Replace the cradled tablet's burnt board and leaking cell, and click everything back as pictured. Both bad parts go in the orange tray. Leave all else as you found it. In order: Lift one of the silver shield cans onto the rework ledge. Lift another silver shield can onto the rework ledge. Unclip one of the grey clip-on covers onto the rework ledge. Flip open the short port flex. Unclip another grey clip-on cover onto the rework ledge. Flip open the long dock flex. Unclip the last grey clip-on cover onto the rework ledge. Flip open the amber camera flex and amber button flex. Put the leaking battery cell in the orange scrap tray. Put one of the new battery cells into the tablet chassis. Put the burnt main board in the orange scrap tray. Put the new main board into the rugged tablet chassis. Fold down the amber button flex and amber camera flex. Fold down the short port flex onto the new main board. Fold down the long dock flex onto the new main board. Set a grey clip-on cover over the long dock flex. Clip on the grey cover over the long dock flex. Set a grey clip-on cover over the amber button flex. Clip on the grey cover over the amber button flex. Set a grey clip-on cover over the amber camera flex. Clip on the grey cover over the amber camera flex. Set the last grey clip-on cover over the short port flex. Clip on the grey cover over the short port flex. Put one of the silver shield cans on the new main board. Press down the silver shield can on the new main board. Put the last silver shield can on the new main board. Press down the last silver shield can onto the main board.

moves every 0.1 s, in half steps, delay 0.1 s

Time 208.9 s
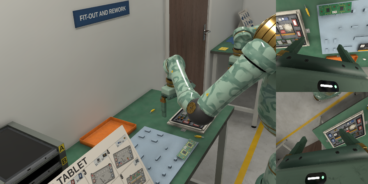C525 R617628553500600500421500439110e685562573 L533644507501600500421501438110e545606438

hold
B501500498
B504500494
R500500500 L500500500 B508499489
B513498483
B517498477
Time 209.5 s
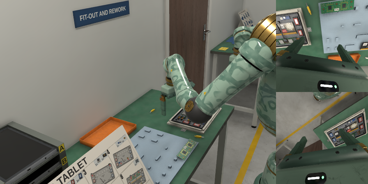C525 R618628556500600500419500441110e687562575 L533644513501600500419501441110e543606444

B520498472
B522497468
B525496465
B527496463
B528496461
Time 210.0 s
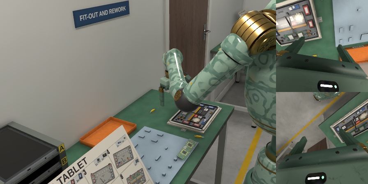C525 R625628570500600500413500451110e696562579 L535644537501600500413501451110e537606467

B528496460
B528496460
B528496462
B526497464
B523497467
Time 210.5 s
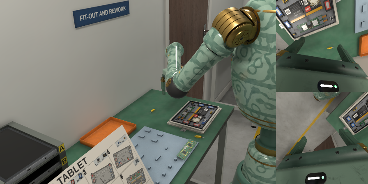C525 R634628584500600500407500464110e706562584 L541644565501600499407501464110e533606495

B521497471
B518498476
B514498481
B510499486
B505500492
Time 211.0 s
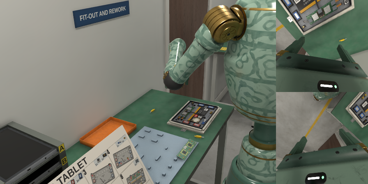C525 R641628592500600500404500472110e713562585 L546644581501600499404501472110e532606512

hold
hold
L501498498
hold
hold
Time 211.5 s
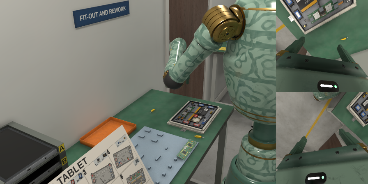C525 R642628592500600500404500473110e713562585 L547644582501600500404501473110e532606513

hold
E501500
E514501
E541502
E575504
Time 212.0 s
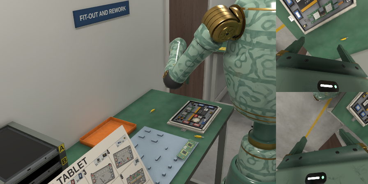C525 R641628592500600500404500473110e713562585 L547644582501600500404501473110e532606513

E607505
E630506
E640507
E637507
E619506
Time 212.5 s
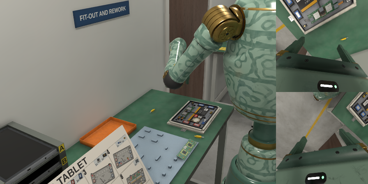C525 R641628592500600500404500473110e713562585 L547644581501600500404501473110e532606513

E589505
E553503
hold
hold
hold
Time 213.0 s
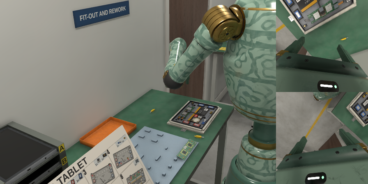C525 R641628592500600500404500473110e713562585 L547644581501600500404501473110e532606513

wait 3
E497500
E479501
E449503
E415505
E387507
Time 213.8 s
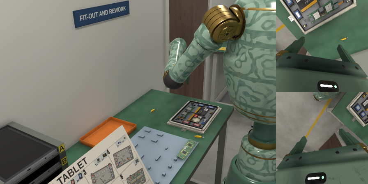C525 R641628592500600500404500473110e713562585 L547644581501600500404501473110e532606513

E375508
E380508
E403507
E438504
hold
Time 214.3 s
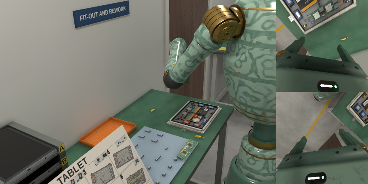C525 R641628592500600500404500473110e713562585 L547644581501600500404501473110e532606513

hold
hold
hold
hold
hold
R492504494496504502500 L503506490500508500500
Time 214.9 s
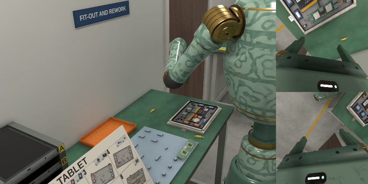C525 R641628592500600500404500473110e713562585 L547644581501600500404501473110e532606513

R481512488490510503500 L506514479500520500500
R461524475481520505500 L509526462500534500500
R442534463471530511500 L512536449500546500500
R430542456466538512500 L514542443500554500500
R426544456463542515500 L515544441502556501500
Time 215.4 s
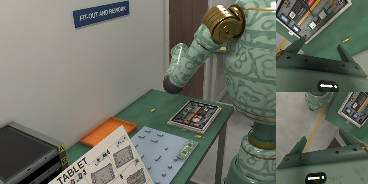C525 R630635585492598481401490495110e706572585 L549652571501600500400501506110e531609502

R421544455463542515500 L516544439500556500500e499514439
R421544455461542515500 L515544438499556502500
R421544455461542515500 L514548445499552502500
R420544456463542515500e465576453 L511550453500544500500
R419544458463542515500 L506544472500526500500
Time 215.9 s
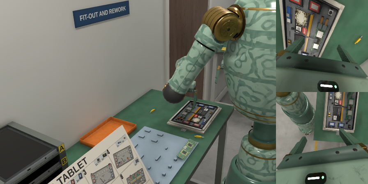C525 R608647574467584456409484538110e695591576 L553664556500600500415500552110e529611488

R419544458461544515500 L501534488500510500500
R420544459461544515500 L501522498
R419542461463542515500
R421542462463542515500 L500502500
R426540466466540514500 L500500500500498500460
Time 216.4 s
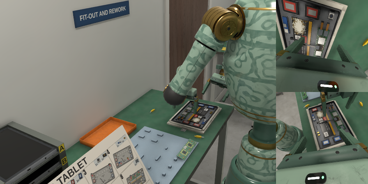C525 R587659563439559448432494573110e683607561 L553670555500600500417500556110e530612486

R450538477477530510500 L500500500500500500460
R474532491489516504500 L500498500500500500460
R490520497496506502500 L500498500500500500461
R496508499
L501500498
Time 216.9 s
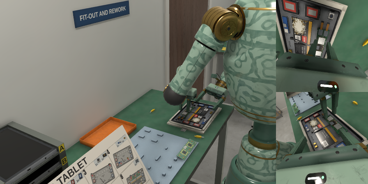C525 R579666560429550451443500582110e677611554 L553669555500600500417500556031e530612486

R500500500500502500460
R500500500500502500460
R500500500500500500460
R501498498500500500460
R501498498500500500460
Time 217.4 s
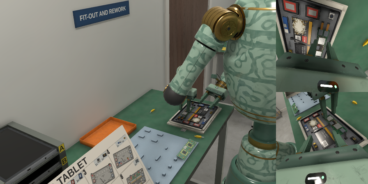C525 R579666560428550451444500583035e677611554 L553670555500600500417500556031e530612486

R500500500500500500465
R500500500
hold
hold
hold
R497502500 L502514501
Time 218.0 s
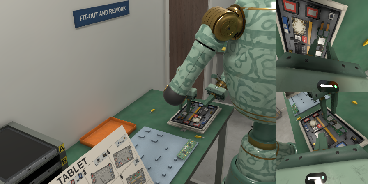C525 R579666560428550451444500583000e677611554 L553670555500600500417500556031e530612486

R496506499 L502526501
R497512500 L502524501
R500520500 L500514500502498501497
R500522500
R500518500 L501502498500500500497
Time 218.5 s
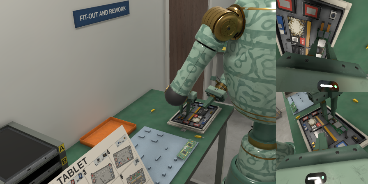C525 R579670560428550451444501583000e674611553 L553674555500600500416500555028e531612486

R500512500
R502510501 L500500500500500500493
R500506500
R501506498 L500498500
R501508498 L500492500
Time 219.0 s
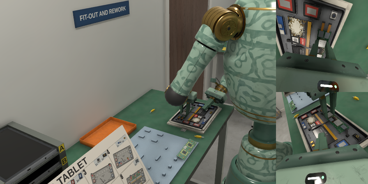C525 R578671560428549451444500583000e672611553 L553674555500600500416500555023e531612486

L500484500
L500484500
L500488500
hold
hold
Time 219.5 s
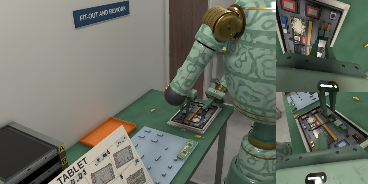C525 R578671560428549451444500583000e672611553 L553671555500600500416500555023e531612486

L500498500
hold
L498498503500500500508
R503508500 L484496511
L469492524
R503510500 L448494538
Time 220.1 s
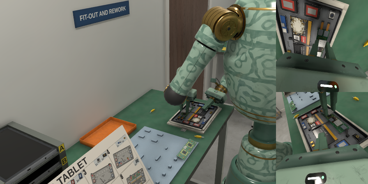C525 R578671560428549451444500583000e672611553 L551671556500600500416500555023e529611488

L435500549
L435514549
L447528540
L470534522
L490534507
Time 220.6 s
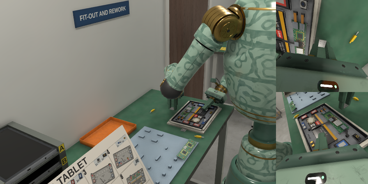C525 R578671560428549451444500583000e672611553 L536674568500600499416500555023e528609497

L500526500
L501514498
L500506500
L500504500500500500510
L500502500500500500508
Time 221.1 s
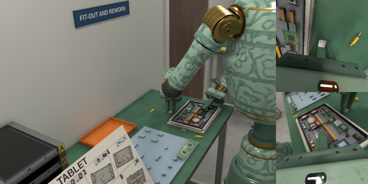C525 R578671560428549451444500583000e672611553 L536679568500600500416500555023e529609498

hold
hold
hold
hold
L500480500
L504456501
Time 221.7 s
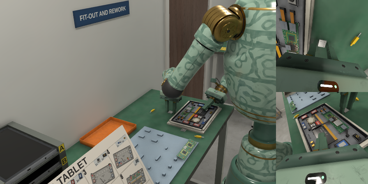C525 R578671560428548451444500583000e672611553 L536678568500600500416500555031e529609497

L533450500e505506496
L568462499
L594478499
L600494498
L581506499
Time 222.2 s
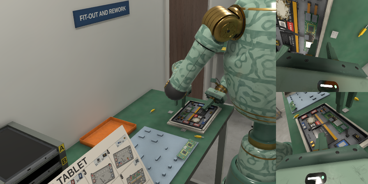C525 R578671560428548451444500583000e672611553 L554669568500600500416500555031e534612498

L553510500
L527506501
L512502501
L504502501
hold
